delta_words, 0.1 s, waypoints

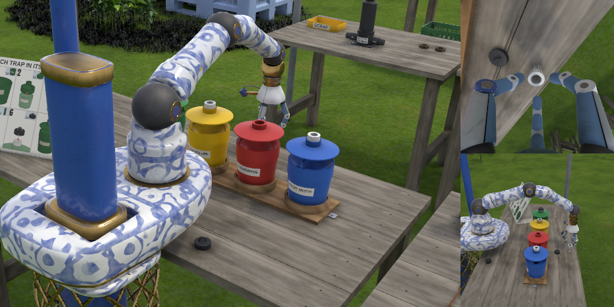R 161 786 1805, 1 100 0, 56 0 83, 48, tips 0 -32 146, 27 16 147, -28 16 147. Base. Camera 875, 2 44 90, 100 -4 0

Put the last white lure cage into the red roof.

R down 23 near 2 close 11t500505500i495497500m505497500 B501500500
